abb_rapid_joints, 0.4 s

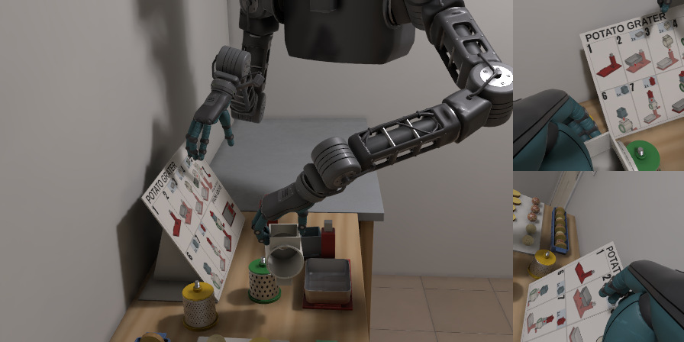R joints -3 13 -25 138 -7 -96 27, 400 -133 295, 0 0 -100, 100 0 0, 96, tips 15 -12 123, 21 106 124, 4 106 125, -13 107 122. L joints 49 46 -67 84 99 -53 -29, 526 160 206, -28 -19 -94, -57 82 0, 55, tips 17 -8 125, 19 -78 125, 3 -78 125, -13 -77 122. Torso joints 594. Base. Camera 1344 772 749, -72 -59 -37, -62 78 -5
T_ROB_R: MoveAbsJ [-3.4,13.5,-25.4,137.6,-6.9,-95.9,27.1], vmax, fine, tool0;
T_ROB_R: g_MoveTo 96.0;
T_ROB_R: Set_thumb [15.0,-12.0,123.1];
T_ROB_R: Set_index [21.1,105.6,124.2];
T_ROB_R: Set_middle [4.0,106.3,125.3];
T_ROB_R: Set_ring [-12.5,106.7,121.6];
T_ROB_L: MoveAbsJ [49.2,46.0,-67.2,83.6,98.8,-52.9,-28.8], vmax, fine, tool0;
T_ROB_L: g_MoveTo 54.8;
T_ROB_L: Set_thumb [17.5,-8.1,124.9];
T_ROB_L: Set_index [18.9,-77.9,125.3];
T_ROB_L: Set_middle [3.3,-77.8,125.1];
T_ROB_L: Set_ring [-12.7,-77.4,121.7];
Set_torso [593.6];
Set_base [0.0,0.0,0.0];

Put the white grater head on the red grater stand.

T_ROB_R: MoveAbsJ [-3.3,13.5,-25.4,137.6,-7.0,-96.0,27.1], vmax, fine, tool0;
T_ROB_L: MoveAbsJ [48.8,57.9,-66.7,106.6,95.4,-52.1,-15.7], vmax, fine, tool0;
T_ROB_L: g_MoveTo 39.9;
T_ROB_L: Set_thumb [19.1,-63.4,105.9];
T_ROB_L: Set_index [20.2,-43.9,115.3];
T_ROB_L: Set_middle [4.5,-59.2,119.8];
T_ROB_L: Set_ring [-12.1,-70.6,120.5];
